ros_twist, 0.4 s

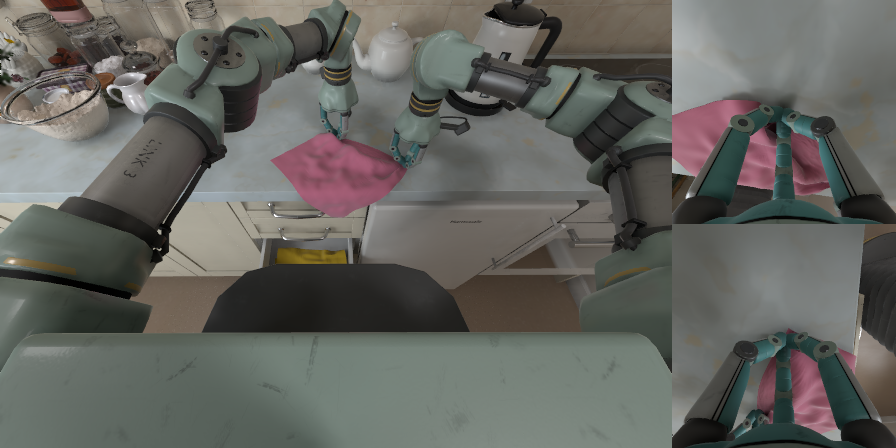R 540 -180 925, 3 -3 -100, -72 69 -4, 0, tips 0 -3 147, 3 6 146, -7 3 145. L 643 -10 925, 3 -2 -100, 78 -63 4, 0, tips 0 3 147, 7 -3 147, -7 -4 146. Base. Head 0 60. Camera 92 -2 1385, 50 0 -87, 0 -100 0

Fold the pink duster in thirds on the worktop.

right_twist: {linear: {x: 0.000, y: 0.000, z: 0.010}, angular: {x: 0.00, y: 0.00, z: 0.00}}
right_gripper: {position: 0.052}
right_thumb: {thumb_x: 0.000, thumb_y: 0.000, thumb_z: 0.000}
right_index: {index_x: 0.000, index_y: 0.000, index_z: 0.000}
right_middle: {middle_x: 0.000, middle_y: 0.000, middle_z: 0.000}
left_twist: {linear: {x: -0.001, y: 0.000, z: 0.012}, angular: {x: 0.00, y: 0.00, z: 0.00}}
left_gripper: {position: 0.053}
left_thumb: {thumb_x: 0.000, thumb_y: 0.000, thumb_z: 0.000}
left_index: {index_x: 0.000, index_y: 0.000, index_z: 0.000}
left_middle: {middle_x: 0.000, middle_y: 0.000, middle_z: 0.000}
cmd_vel: {linear: {x: 0.000, y: 0.000}, angular: {z: 0.000}}
head: {pan: 0.00, tilt: 0.00}
